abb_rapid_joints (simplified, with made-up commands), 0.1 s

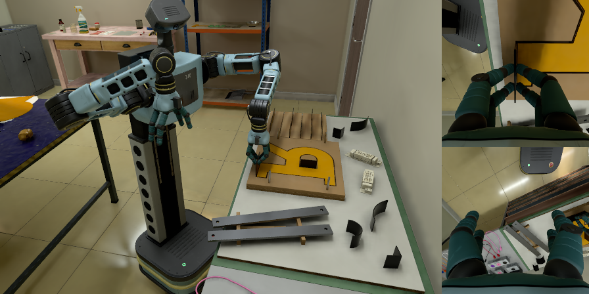R joints 129 73 -94 124 -61 110 146, 337 -271 326, 0 0 -100, 0 100 0, 112, tips 19 -66 131, 19 66 131, -19 66 131, -19 -66 131. L joints 99 27 -110 100 -85 73 95, 447 69 89, 0 0 -100, 91 41 0, 0, tips 19 6 130, 19 -7 131, -19 -7 131, -19 7 130. Torso joints 697. Base. Camera 1042 -878 794, -55 67 -50, 78 62 -3
T_ROB_R: MoveAbsJ [128.5,72.7,-94.3,124.1,-61.3,109.8,146.1], v10, fine, tool0;
T_ROB_R: g_MoveTo 111.7;
T_ROB_R: Set_thumb [18.6,-65.9,131.1];
T_ROB_R: Set_index [18.6,65.7,131.2];
T_ROB_R: Set_middle [-18.6,65.7,131.2];
T_ROB_R: Set_ring [-18.6,-65.7,131.2];
T_ROB_L: MoveAbsJ [98.8,26.9,-109.7,100.2,-84.7,73.4,95.3], v10, fine, tool0;
T_ROB_L: g_MoveTo 0.0;
T_ROB_L: Set_thumb [18.6,6.4,130.2];
T_ROB_L: Set_index [18.6,-7.1,130.5];
T_ROB_L: Set_middle [-18.6,-6.9,130.7];
T_ROB_L: Set_ring [-18.6,6.7,130.4];
Set_torso [697.0];
Set_base [0.0,0.0,0.0];

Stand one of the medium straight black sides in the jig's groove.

T_ROB_L: MoveAbsJ [98.1,26.7,-110.1,99.9,-85.4,72.7,95.3], v30, fine, tool0;
T_ROB_L: g_MoveTo 0.1;
T_ROB_L: Set_thumb [18.6,-5.5,124.8];
T_ROB_L: Set_index [18.6,10.6,120.6];
T_ROB_L: Set_middle [-18.6,10.8,121.0];
T_ROB_L: Set_ring [-18.6,-10.3,120.9];
Set_base [-0.1,0.0,0.0];
